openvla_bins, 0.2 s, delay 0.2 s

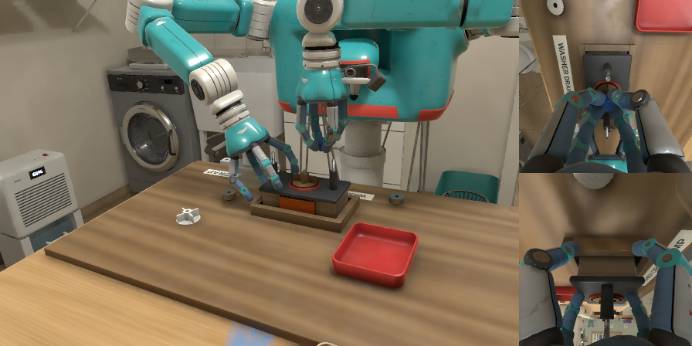R 21 18 792, 49 87 10, 85 -50 16, 85, tips 0 -47 123, 48 0 123, 0 51 123, -50 0 124. L 108 -51 715, 7 92 38, 29 34 -89, 8, tips 0 13 124, 9 0 121, 0 -8 122, -13 0 123. Base. Camera 383, -7 -92 -38

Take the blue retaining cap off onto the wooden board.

128 128 128 128 128 128 141 128 128 128 128 128 128 128 127 128 129 128 127 154 152 126 128 128 128 0 128 128 128 128 129 128 127 128 128 128 129 127 128 128 128
